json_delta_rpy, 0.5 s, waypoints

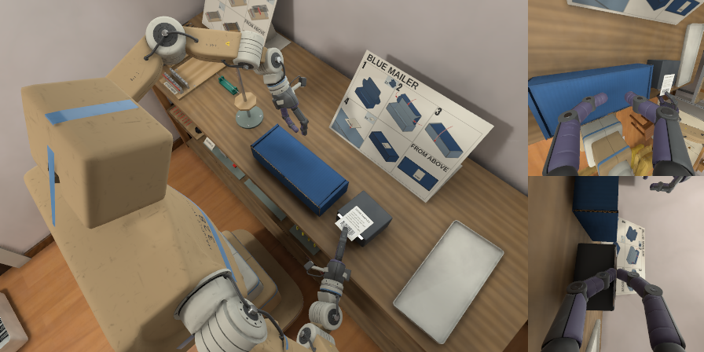R 400 -230 75, 86 52 0, 0 0 100, 0, tips 0 -6 145, 0 6 146. L 510 74 178, 2 -49 -87, 2 -87 49, 25, tips 0 21 146, 0 -20 147. Base. Camera 111 -380 1029, 22 42 -88, 75 -64 -12

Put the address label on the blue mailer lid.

{"right": {"position": {"x": -14.5, "y": -0.2, "z": 32.7}, "rotation": {"roll": 0.3, "pitch": 4.9, "yaw": 0.2}, "thumb": {"thumb_x": 0.0, "thumb_y": 14.5, "thumb_z": -7.8}, "index": {"index_x": 0.0, "index_y": -21.4, "index_z": -11.9}}, "left": {"position": {"x": -0.4, "y": -0.2, "z": 0.3}, "rotation": {"roll": -0.1, "pitch": 0.0, "yaw": 0.0}, "thumb": {"thumb_x": 0.0, "thumb_y": 0.0, "thumb_z": -0.1}, "index": {"index_x": 0.0, "index_y": 0.0, "index_z": 0.1}}}
